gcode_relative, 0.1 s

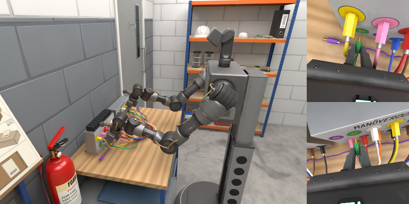R 698 -119 119, 47 0 -88, -1 -100 0, 15. L 699 226 56, 46 0 -89, -1 -100 0, 15. Base. Camera 209 1125 771, 20 -90 -40, -98 -21 0

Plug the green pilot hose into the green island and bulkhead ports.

T1 G91 G1 X5.2 Y-0.7 Z0.0 A0.0 B0.0 C0.0 S0.0
T2 G91 G1 X4.8 Y0.0 Z0.7 A0.0 B0.0 C0.0 S0.4
